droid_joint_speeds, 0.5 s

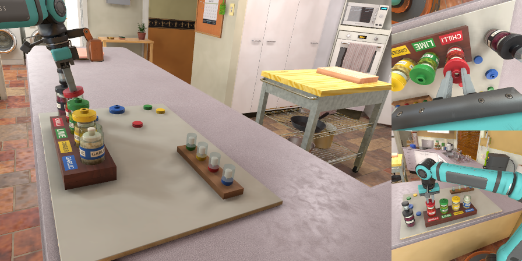R joints -54 -12 101 -10 83 51, 383 382 169, 22 1 -97, -7 100 0, 20. Camera 345 -563 432, 42 82 -40, 90 -42 9

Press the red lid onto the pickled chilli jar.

[0.12, 0.09, -0.03, 0.26, 0.17, -0.14, 1.00]
